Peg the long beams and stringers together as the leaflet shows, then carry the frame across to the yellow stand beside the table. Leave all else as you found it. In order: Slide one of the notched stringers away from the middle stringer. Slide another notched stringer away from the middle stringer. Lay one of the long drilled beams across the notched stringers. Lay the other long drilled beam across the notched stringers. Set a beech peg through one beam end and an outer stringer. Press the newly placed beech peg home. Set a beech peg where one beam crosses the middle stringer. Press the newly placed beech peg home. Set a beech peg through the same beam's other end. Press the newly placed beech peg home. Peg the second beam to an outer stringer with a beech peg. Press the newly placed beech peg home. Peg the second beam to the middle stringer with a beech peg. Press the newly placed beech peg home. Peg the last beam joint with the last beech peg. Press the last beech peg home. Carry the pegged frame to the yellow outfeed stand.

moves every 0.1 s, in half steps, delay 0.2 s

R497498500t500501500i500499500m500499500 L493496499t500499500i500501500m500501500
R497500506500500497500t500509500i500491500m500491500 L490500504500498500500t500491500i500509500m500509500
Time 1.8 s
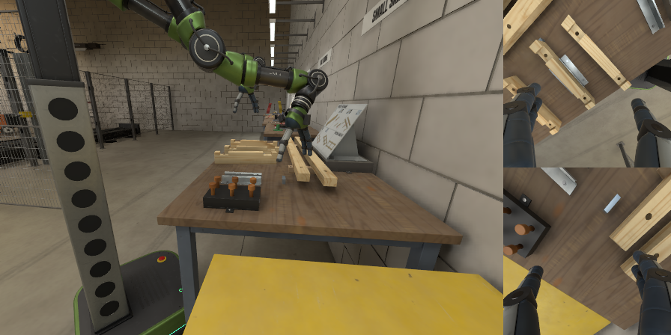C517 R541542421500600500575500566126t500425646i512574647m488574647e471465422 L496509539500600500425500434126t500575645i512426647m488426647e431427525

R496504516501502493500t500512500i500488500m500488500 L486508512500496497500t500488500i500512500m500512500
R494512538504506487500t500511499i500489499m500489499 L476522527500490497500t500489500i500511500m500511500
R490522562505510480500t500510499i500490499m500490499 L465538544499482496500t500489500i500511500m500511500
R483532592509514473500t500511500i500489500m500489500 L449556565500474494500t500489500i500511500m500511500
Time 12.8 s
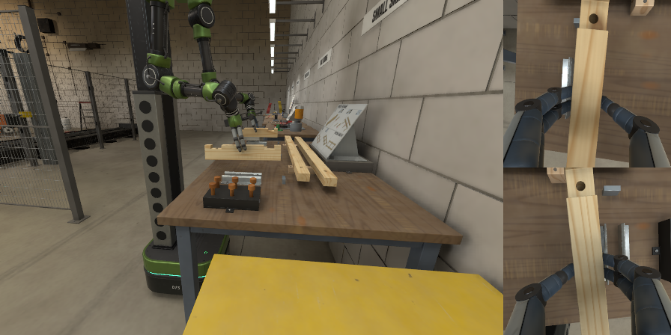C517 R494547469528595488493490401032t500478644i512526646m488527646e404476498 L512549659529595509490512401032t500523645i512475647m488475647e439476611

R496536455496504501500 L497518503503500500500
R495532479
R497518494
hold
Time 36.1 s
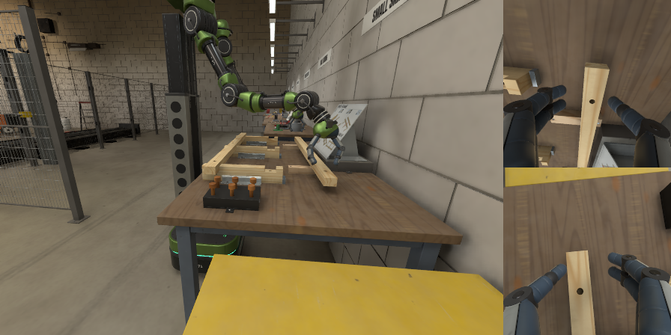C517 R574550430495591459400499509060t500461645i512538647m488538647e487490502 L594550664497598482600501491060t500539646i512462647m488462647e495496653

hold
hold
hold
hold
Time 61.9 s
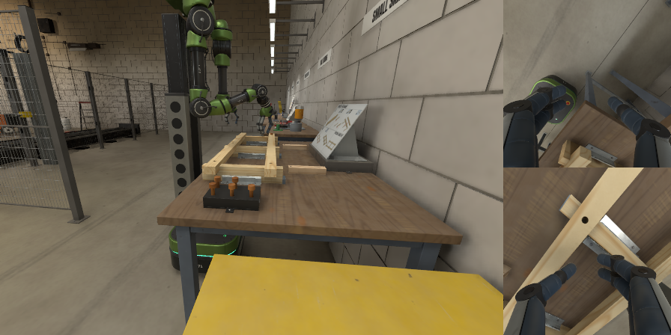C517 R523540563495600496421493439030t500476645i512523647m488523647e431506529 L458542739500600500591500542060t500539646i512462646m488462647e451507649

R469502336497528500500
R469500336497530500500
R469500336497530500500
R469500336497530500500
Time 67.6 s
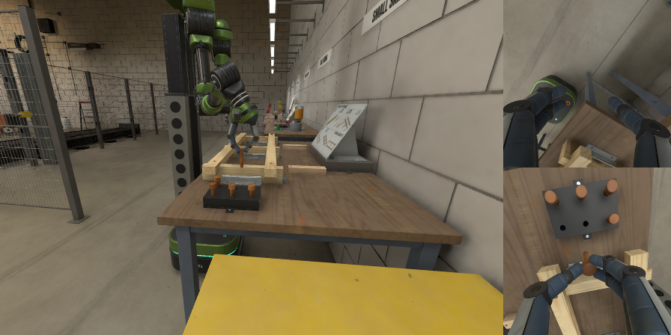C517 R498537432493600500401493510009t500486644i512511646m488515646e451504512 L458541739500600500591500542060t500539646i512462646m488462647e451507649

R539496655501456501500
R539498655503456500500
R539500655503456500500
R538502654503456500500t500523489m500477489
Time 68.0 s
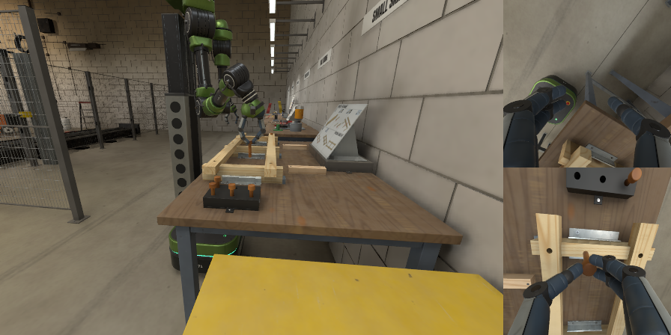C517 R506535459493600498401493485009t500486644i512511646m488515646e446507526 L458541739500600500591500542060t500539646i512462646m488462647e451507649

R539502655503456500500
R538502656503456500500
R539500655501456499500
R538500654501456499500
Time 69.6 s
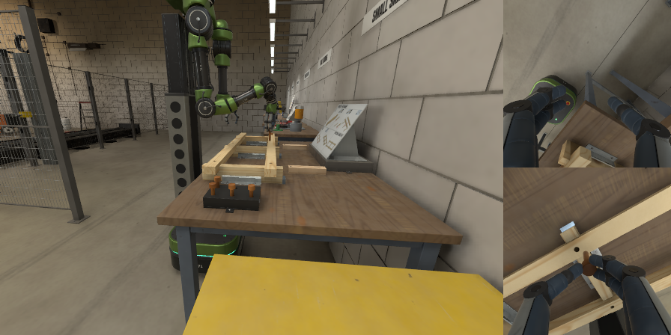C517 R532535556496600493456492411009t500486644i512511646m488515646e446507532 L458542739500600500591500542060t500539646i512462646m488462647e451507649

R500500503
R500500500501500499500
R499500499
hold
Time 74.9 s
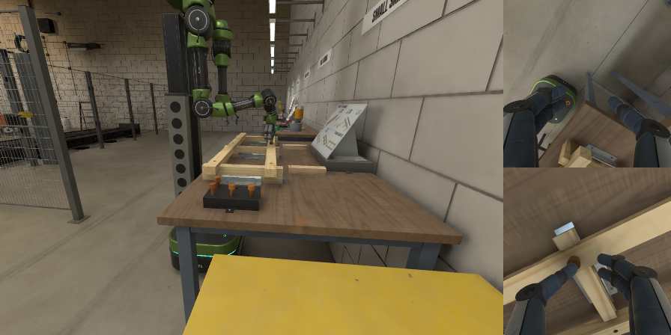C517 R531550552497600494458494410028t500477644i512523646m488523646e441507531 L458542739500600500591500542060t500539646i512462646m488462647e451507649

Rt500497502
hold
Rt500496502
R499510496t500495502
R499500496
R497488494t500495503
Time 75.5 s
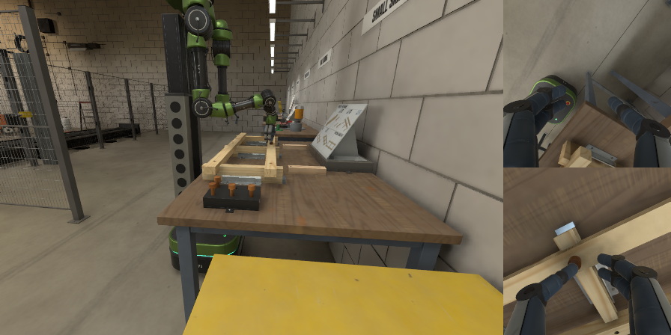C517 R531550552498600495458494410028t500478644i512523646m488523646e441507531 L458542739500600500591500542060t500539646i512462646m488462647e451507649

R496466487497502500500
R491448478497506500500t500496502
R481446448500516500500t500501499
R467458416500528500500t500503498
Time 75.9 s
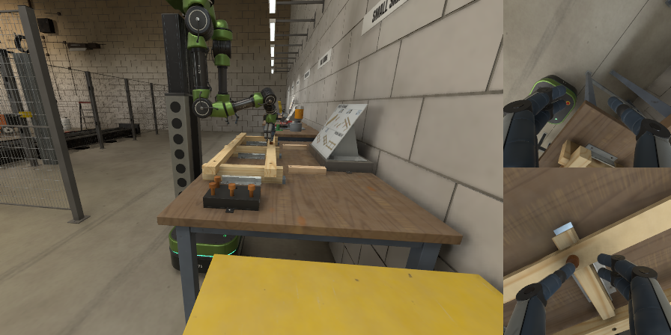C517 R531546550497600494457493410033t500473647i512523646m488523646e440507531 L458542739500600500591500542060t500539646i512462646m488462647e451507649

R454476381500538500500
R445490361499544501500
R442496350499546501500
R441500345499548501500
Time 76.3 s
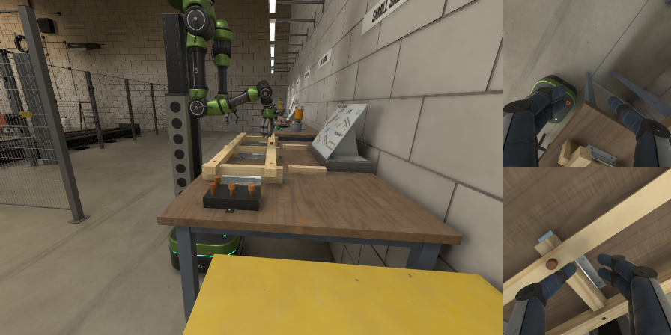C517 R524541533496600495440494420030t500476645i512523646m488523646e433507533 L458542739500600500591500542060t500539646i512462646m488462647e451507649

R442500344497550500500
R441500345497550500500
R441500345497550500500
R441500345499548501500
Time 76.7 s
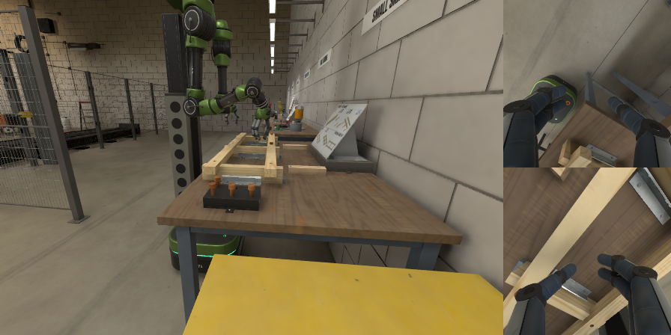C517 R514540507495600497420494441030t500476645i512523646m488523646e430506538 L458541739500600500591500542060t500539646i512462646m488462647e451507649

R442502344499548501500
R444502343497548503500
R442502344497550503500
R441500343497550503500
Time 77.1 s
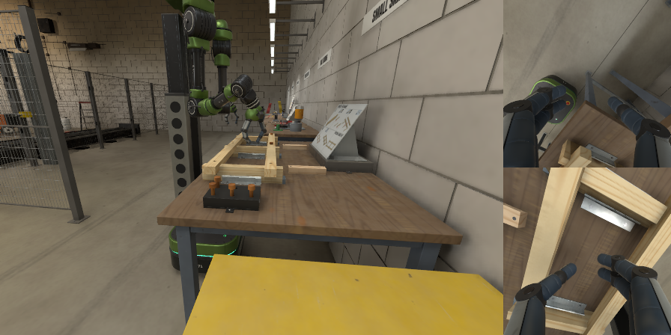C517 R504541481494600499406494466030t500476645i512523646m488523646e436507538 L458542739500600500591500542060t500539646i512462646m488462647e451507649

R441500343499550501500
R441500343497548500500
R442502344497548500500
R442504344497548500500
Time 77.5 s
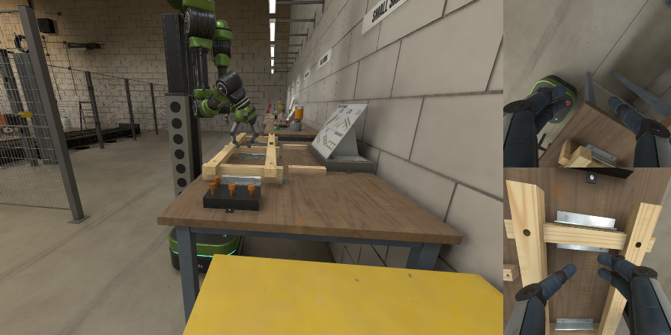C517 R494541455493600501400493494030t500476645i512523646m488523646e443507528 L458541739500600500591500542060t500539646i512462646m488462647e451507649

R442512344499550501500
R444522348499548501500
R448536364499542501500
R457552386499536501500
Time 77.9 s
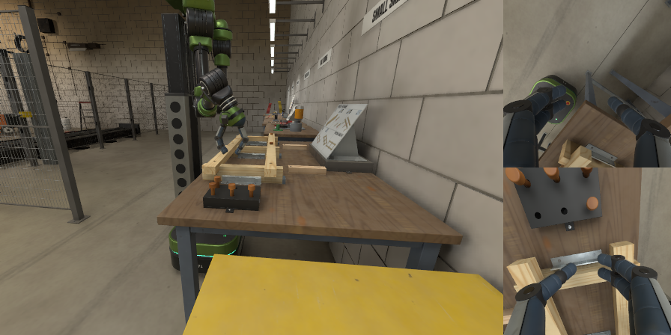C517 R484543429494600503403493523030t500476645i512523646m488523646e447505512 L458541739500600500591500542060t500539646i512462646m488462647e451507649

R470566424497524500500
R484574456496514501500
R493564482
R497548494
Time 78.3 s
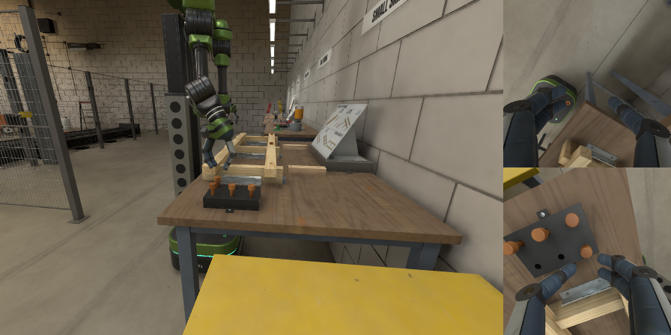C517 R478553414494600504408493539030t500476645i512523646m488523646e447502502 L458541739500600500591500542060t500539646i512462646m488462647e451507649

R500526500
hold
hold
hold
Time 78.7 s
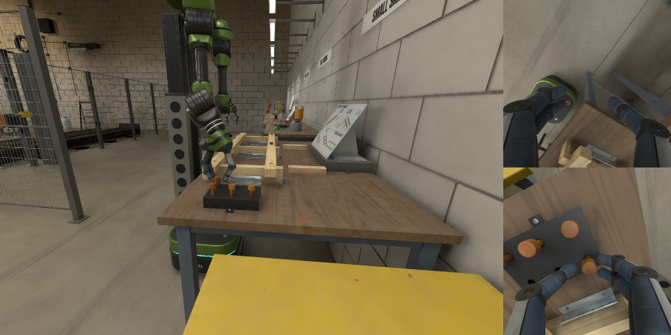C517 R478559413493600503408493540030t500476645i512523646m488523646e447502502 L458541739500600500591500542060t500539646i512462646m488462647e451507649

hold
hold
hold
R499500501
R500500503
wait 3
Rt500504500i500496500m500496500
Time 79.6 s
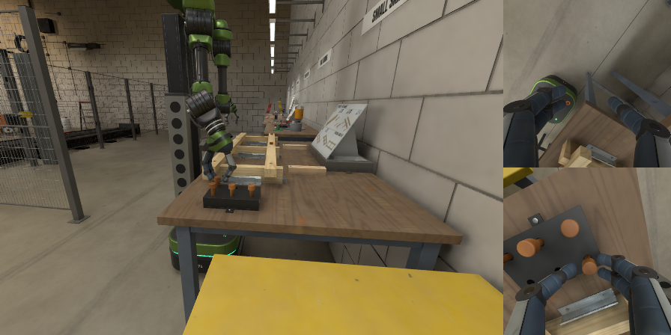C517 R478559413493600503408493539030t500476645i512523646m488523646e447502503 L458541739500600500591500542060t500539646i512462646m488462647e451507649

Rt500505500m500495500
Ri500496500
Rt500505500i500496500m500495500
Rt500505500i500496500m500495500
Rt500505500i500496500m500495500
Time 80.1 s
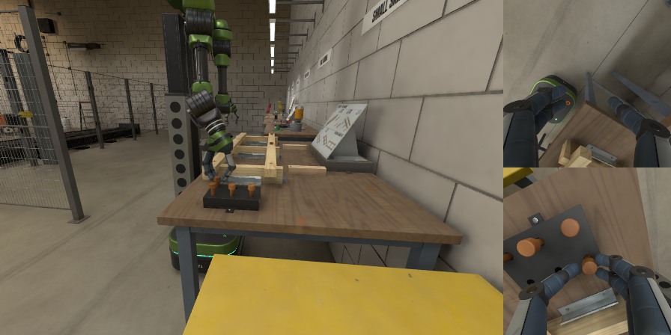C517 R478559413493600503408493539021t500481645i512519646m488518646e447502503 L458541739500600500591500542060t500539646i512462646m488462647e451507649

Rt500505500i500495500m500495500
Rt500504498i500497499m500497499
Rt500514493i500489495m500489495
Rt500523488i500482492m500482492
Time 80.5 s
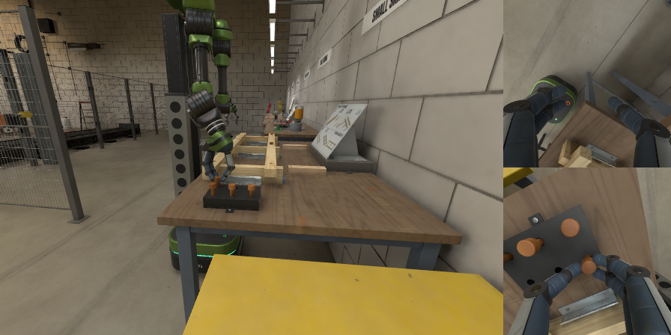C517 R478559413493600503408493539014t500484646i512516647m488514647e447502503 L458541739500600500591500542060t500539646i512462646m488462647e451507649

R499498501t500524487i500479491m500481491
R499488501i500479491
R499474501
R500452500
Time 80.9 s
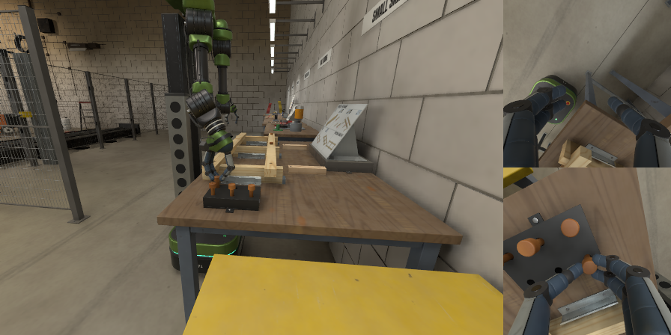C517 R478559413493600503408493539009t500487644i512516646m488512646e447502503 L458541739500600500591500542060t500539646i512462646m488462647e451507649

R501432501
R510420510501498499500
R523420522501492499500
R547430543501486499500
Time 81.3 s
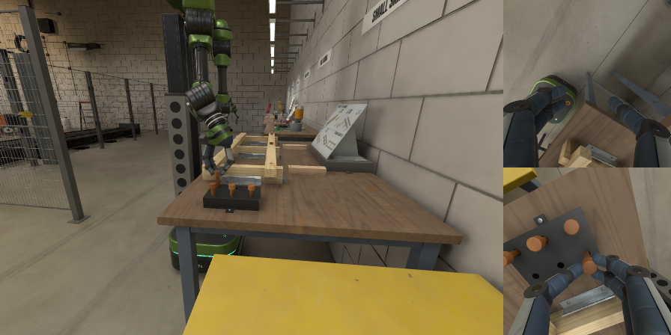C517 R478551413493600502408493539009t500487644i512516646m488512646e448502503 L458541739500600500591500542060t500539646i512462646m488462647e451507649

R568440562500478500500
R589454580501472501500
R602466590501468501500
R609478597501466499500
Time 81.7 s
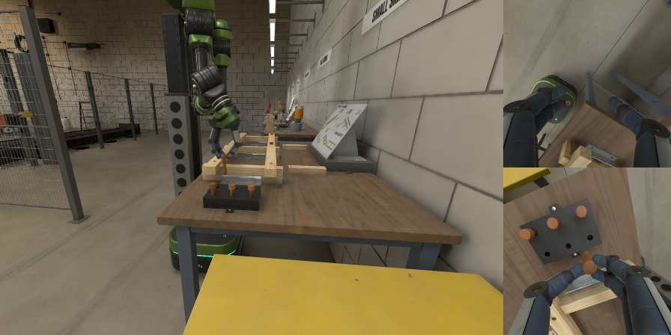C517 R486539421494600502405493531009t500487644i512516646m488512646e450503506 L458541739500600500591500542060t500539646i512462646m488462647e451507649

R609486600501466499500
R609492600501466499500t500522489i500478490
R605496596501466499500
R593498585501470499500
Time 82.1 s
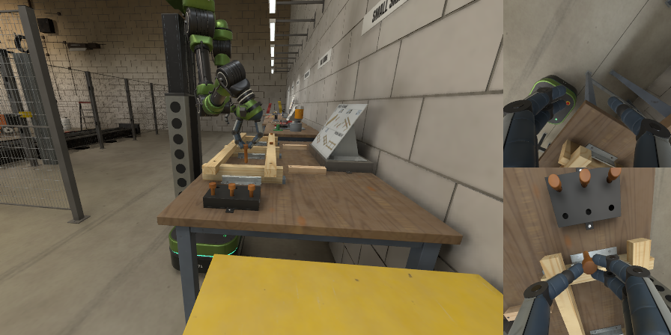C517 R505535437493600501401493512009t500487644i512516646m488512646e453504511 L458541739500600500591500542060t500539646i512462646m488462647e451507649

R578500569501474499500
R555500550501482499500
R536500532501488499500
R517498517
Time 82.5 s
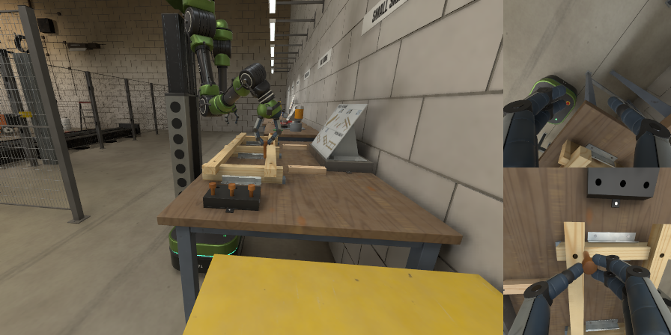C517 R521535451493600500400493494009t500487644i512516646m488512646e456504514 L458541739500600500591500542060t500539646i512462646m488462647e451507649

R507498507
hold
hold
hold
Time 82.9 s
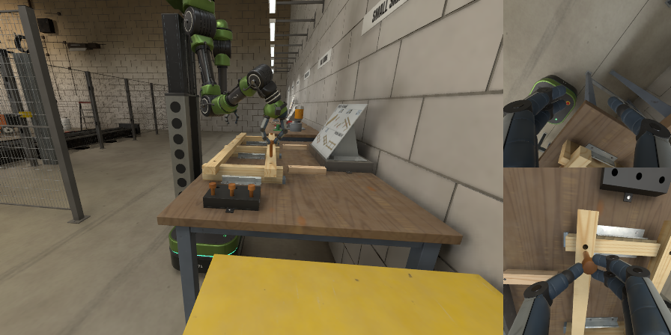C517 R525535454493600500401493490009t500487644i512516646m488512646e457504514 L458541739500600500591500542060t500539646i512462646m488462647e451507649

R499504499
R499508499499500501500
R500518497496500504500
R501524496492500506500
R500530494
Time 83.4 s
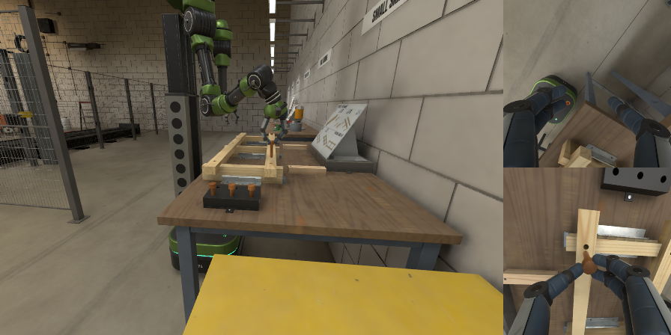C517 R525536454493600500401493490009t500487644i512516646m488512646e457504514 L458541739500600500591500542060t500539646i512462646m488462647e451507649

R499532496496500504500
R499526499
R499518499
hold
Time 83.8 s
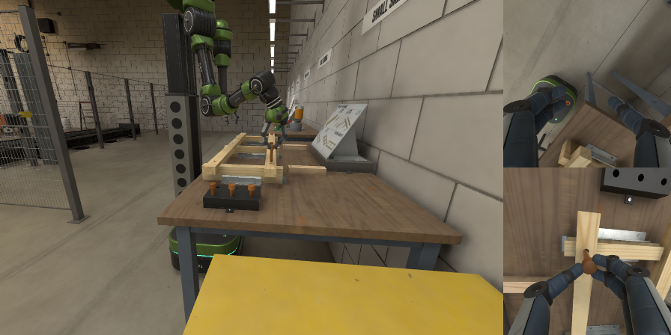C517 R526541453489599496401489491009t500487644i512516646m488512646e457504515 L458541739500600500591500542060t500539646i512462646m488462647e451507649

hold
hold
R499504501t500521490i500477489
R499514501
R499528501
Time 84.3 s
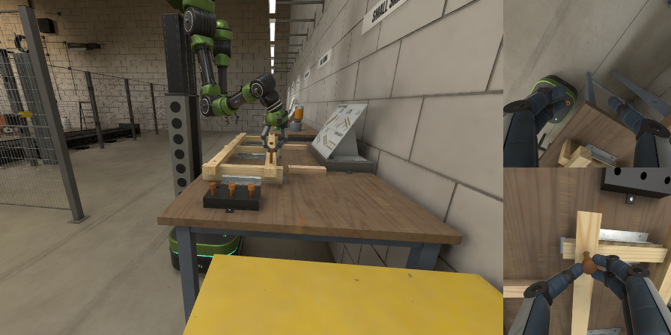C517 R526543453489599496401489491009t500487644i512516646m488512646e457504515 L458541739500600500591500542060t500539646i512462646m488462647e451507649

R497542500
R497550500
R497552500
R497548500
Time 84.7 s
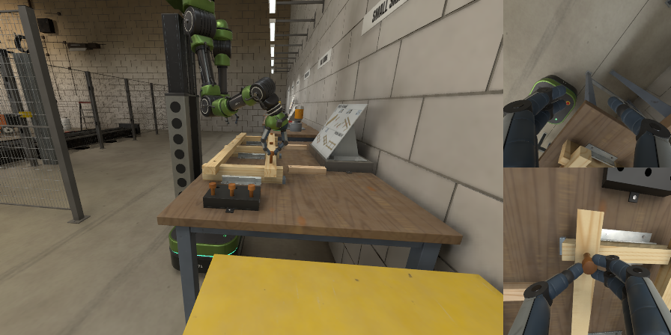C517 R526548453489599496401489491009t500487644i512515646m488512645e456504515 L458541739500600500591500542060t500539646i512462646m488462647e451507649

R497544500t500523488i500480492
R497530500
hold
hold
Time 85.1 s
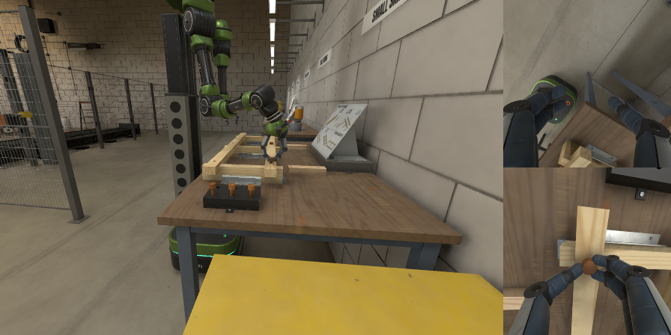C517 R526554453489599496401489491009t500488643i512516646m488512645e456505516 L458542739500600500591500542060t500539646i512462646m488462647e451507649

hold
R499506501t500517492i500484494m500486494
R499500501t500506498i500494499m500495499
Rt500499500i500501500m500501500
R497498500t500498500i500502500m500502500
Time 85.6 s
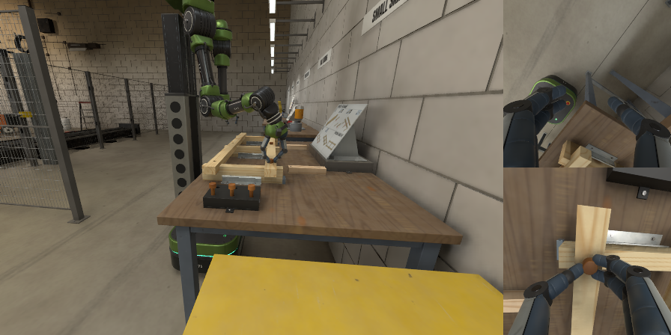C517 R526554453489599496401489491009t500488643i512516646m488512645e456505516 L458542739500600500591500542060t500539646i512462646m488462647e451507649

R497494500501500499500t500497500i500503500m500503500
R497488500t500496500i500503500m500504500
R499474499503500497500t500493501i500505500m500508500
R496464499504500496500t500493501i500503500m500507500
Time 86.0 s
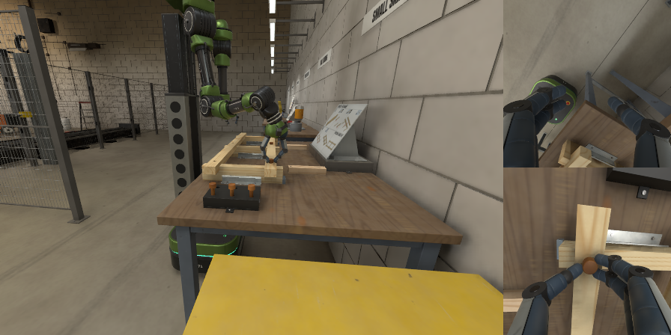C517 R526554453489599496401489491016t500484644i512520647m488516646e456505516 L458541739500600500591500542060t500539646i512462646m488462647e451507649

R489460497506500494500t500495501i500501500
R479466496506500494500t500497501
R469482495
R463500495
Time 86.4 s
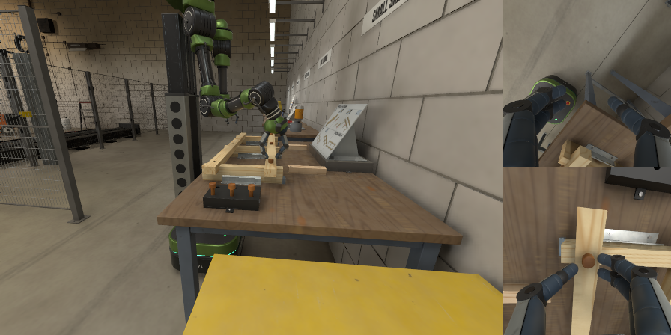C517 R525548453492600499401492490028t500478645i512523647m488523646e455505516 L458541739500600500591500542060t500539646i512462646m488462647e451507649

R470518496
R483530497
R493530499
R497524500
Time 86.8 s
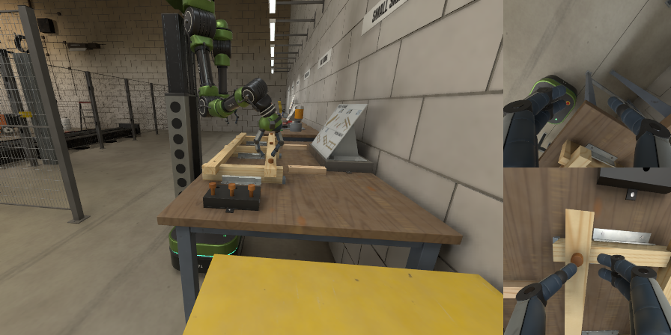C517 R520548452493600500401493490029t500476645i512523647m488523646e453505517 L458541739500600500591500542060t500539646i512462646m488462647e451507649

Rt500498501
hold
Rt500497501
Rt500496502
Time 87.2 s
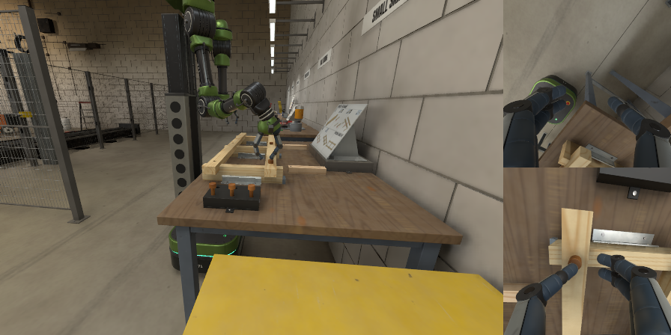C517 R520550452494600499401494490028t500478644i512523647m488523646e453505517 L458542740500600500591500542060t500539646i512462646m488462647e451507649

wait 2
R497502500t500495502
R497490497
R497470494500502503500t500495502
R497452483
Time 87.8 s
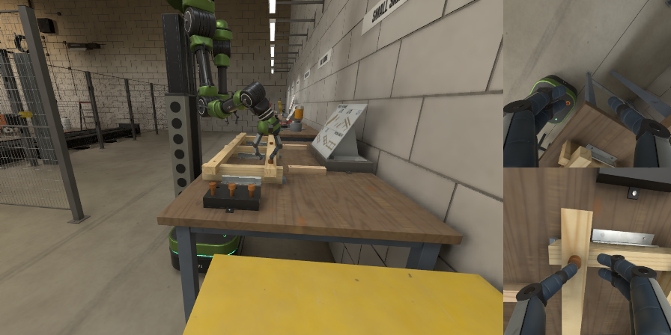C517 R519550452494600500401494490030t500476646i512523647m488523646e453505517 L458542739500600500591500542060t500539646i512462646m488462647e451507649

R489448459500508500500t500501500
R482456430500514500500t500503499
R476472393500520500500
R469486368500524500500
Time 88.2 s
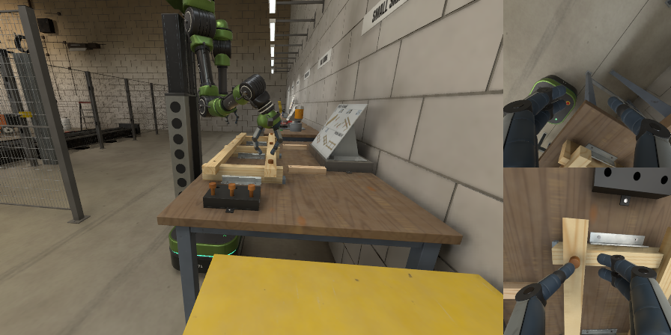C517 R518543446494600500400494494031t500474646i512523647m488523646e455504513 L458541739500600500591500542060t500539646i512462646m488462647e451507649

R468498352500526500500
R466504348500528500500
R465514349499528501500
R465524355499526501500
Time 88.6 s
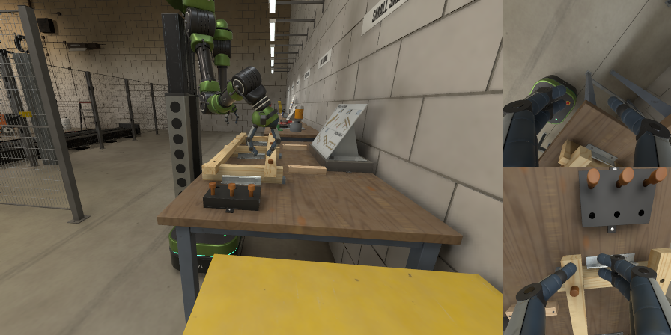C517 R513541422494600502401493509030t500476646i512523647m488523646e459499498 L458541739500600500591500542060t500539646i512462646m488462647e451507649

R468538375497522500500
R476550401499518499500
R483564437499512499500
R491568466
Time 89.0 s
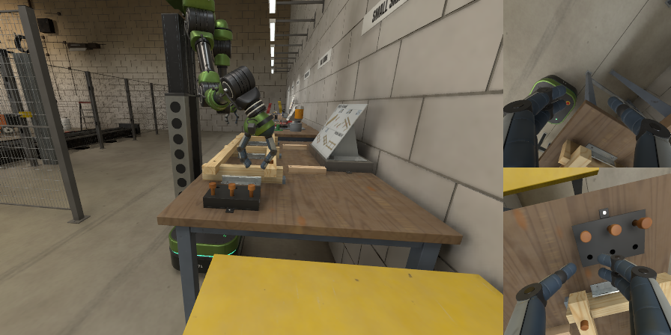C517 R507547400493600503403493523030t500476646i512523647m488523646e461491482 L458541739500600500591500542060t500539646i512462646m488462647e451507649

R497560489497502500500
R499544499
R500524503
hold
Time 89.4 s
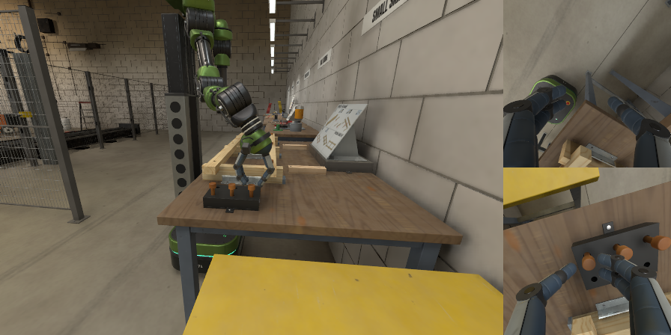C517 R506558395493600503404493526030t500476646i512523647m488523646e462487478 L458541739500600500591500542060t500539646i512462646m488462647e451507649

hold
hold
hold
Rt500506500i500495500m500496501
hold
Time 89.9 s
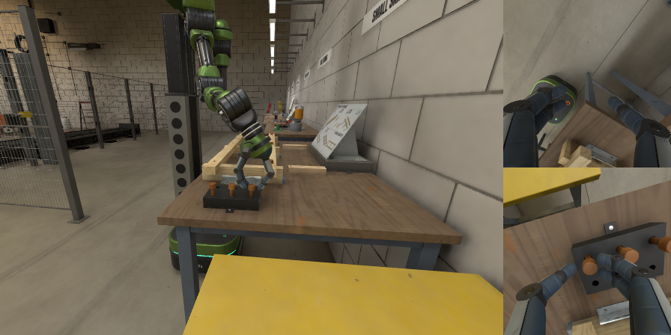C517 R506559395493600502404493526030t500476646i512523647m488523646e462487478 L458541739500600500591500542060t500539646i512462646m488462647e451507649

Rt500506500i500495500m500496500
Rt500506500i500495500m500494500
Rt500506500i500495500m500494500
Rt500506500i500495500m500495500
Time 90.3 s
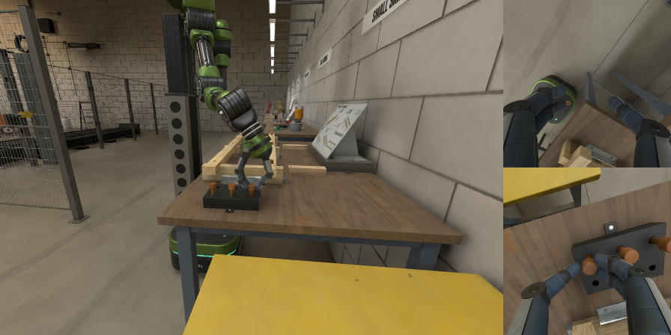C517 R506559395493600502404493526018t500483646i512517647m488519647e462487478 L458541739500600500591500542060t500539646i512462646m488462647e451507649

Rt500502500i500499500m500499500
Rt500511495i500492497m500491496
Rt500521489i500485493m500483493
Rt500527484i500479490m500477489
